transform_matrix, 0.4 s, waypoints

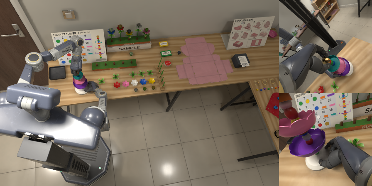R 505 29 34, -5 77 -64, 100 7 1, 29, tips 18 16 124, 16 78 125, 6 44 72, -9 41 64, -22 39 58. L 506 66 298, 0 0 -100, 100 3 0, 21, tips 16 -31 123, 24 -65 125, 6 -68 124, -10 -43 56, -22 -42 51. Base. Camera -198 -405 1685, 41 -1 -91, 17 -98 8
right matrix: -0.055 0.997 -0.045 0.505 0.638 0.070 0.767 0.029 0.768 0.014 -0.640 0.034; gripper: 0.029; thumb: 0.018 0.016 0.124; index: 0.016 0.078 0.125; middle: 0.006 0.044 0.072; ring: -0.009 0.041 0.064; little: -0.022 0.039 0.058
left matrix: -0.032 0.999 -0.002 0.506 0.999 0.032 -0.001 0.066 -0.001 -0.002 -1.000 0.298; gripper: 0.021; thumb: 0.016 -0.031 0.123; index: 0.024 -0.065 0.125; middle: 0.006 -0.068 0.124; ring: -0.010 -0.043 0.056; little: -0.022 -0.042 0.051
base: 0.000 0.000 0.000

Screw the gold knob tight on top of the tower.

right matrix: -0.050 0.997 -0.053 0.502 0.643 0.073 0.763 0.028 0.764 0.004 -0.645 0.029; gripper: 0.030; thumb: 0.015 0.015 0.124; index: 0.015 0.078 0.125
left matrix: -0.183 0.983 -0.001 0.505 0.983 0.183 0.003 0.066 0.003 -0.001 -1.000 0.298; gripper: 0.030; thumb: 0.015 -0.026 0.123; index: 0.024 -0.070 0.125; middle: 0.006 -0.074 0.124; ring: -0.010 -0.044 0.055; little: -0.021 -0.041 0.052
